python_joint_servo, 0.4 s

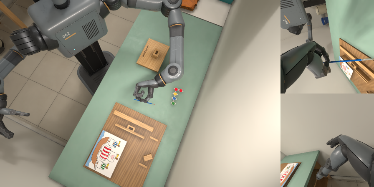R joints -48 7 65 134 -99 52 -140, 283 -505 910, 82 29 -49, 33 -94 -1, 96, tips 17 -13 122, 29 106 124, 6 107 125, -18 107 121. L joints 70 64 -77 90 -22 60 7, 556 18 919, 43 -80 -42, 90 41 15, 0, tips 17 -38 107, 24 -50 109, 6 -44 69, -13 -41 61. Torso joints 507. Camera 675 -83 1654, -19 17 -97, 63 78 1
right.servo_j([-0.831, 0.115, 1.128, 2.342, -1.724, 0.909, -2.443])
right.gripper.move(0.096)
right.move_thumb(0.017, -0.013, 0.122)
right.move_index(0.029, 0.106, 0.124)
right.move_middle(0.006, 0.107, 0.125)
right.move_ring(-0.018, 0.107, 0.121)
left.servo_j([1.222, 1.120, -1.343, 1.565, -0.390, 1.049, 0.131])
left.gripper.move(0.000)
left.move_thumb(0.017, -0.038, 0.107)
left.move_index(0.024, -0.050, 0.109)
left.move_middle(0.006, -0.044, 0.069)
left.move_ring(-0.013, -0.041, 0.061)
torso.move(0.507)

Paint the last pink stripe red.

right.servo_j([-0.831, 0.119, 1.131, 2.342, -1.724, 0.911, -2.438])
left.servo_j([1.156, 1.279, -1.338, 1.494, -0.286, 1.244, 0.047])
left.move_thumb(0.018, -0.041, 0.106)
left.move_index(0.024, -0.046, 0.106)
left.move_ring(-0.013, -0.041, 0.062)
torso.move(0.506)
